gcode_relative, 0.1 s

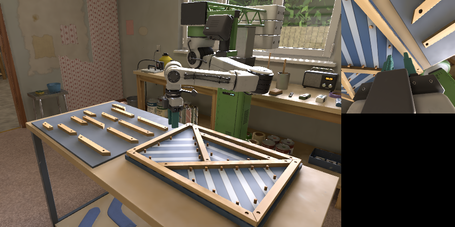R 638 91 84, -1 0 -100, -46 -89 0, 31. Base. Camera 1324 698 468, -69 -63 -35, -67 74 0

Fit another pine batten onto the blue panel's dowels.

G91 G1 X6.7 Y-19.7 Z0.4 A0.0 B-0.2 C-9.7 S31.2
